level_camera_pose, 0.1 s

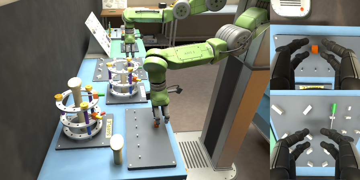R -36 489 1189, 0 100 0, 11 0 -99, 24, tips 18 -20 147, 18 20 146, -18 21 146, -18 -20 146. L 105 516 588, 13 99 1, 7 0 -100, 28, tips 18 22 147, 18 -22 147, -18 -22 147, -18 22 146. Base. Camera 564, 0 54 84, 100 0 0
R491622547500600500511500401024t500500500i500500500m500500500r500500500 L526629397513599501507500400028t500500500i500500500m500500500r500500500 B500500500

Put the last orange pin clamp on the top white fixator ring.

R491622547500600500511500401025 L526633397514599501506500400028i500499500
